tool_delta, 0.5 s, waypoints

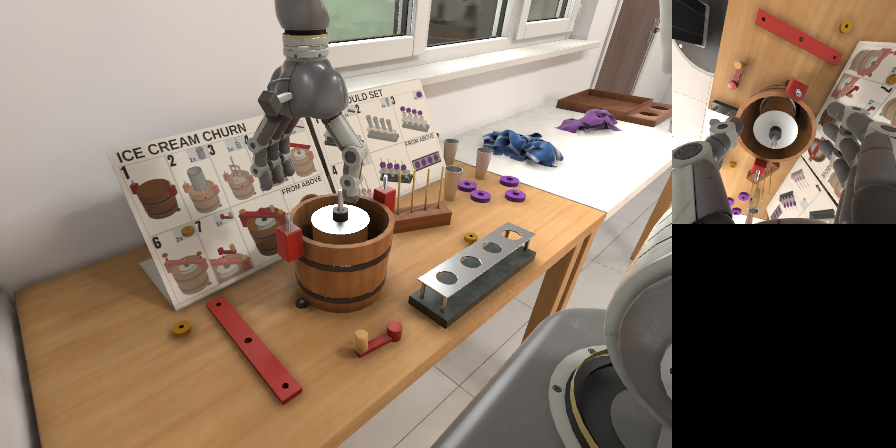R -39 255 550, 0 100 0, -87 0 49, 110, tips 0 -68 176, 30 65 178, 0 65 178, -30 65 178. Camera 503, 0 52 85, 100 1 0

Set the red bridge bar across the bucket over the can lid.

R500500500500500500538t500480501i500551485m500524500r500552485
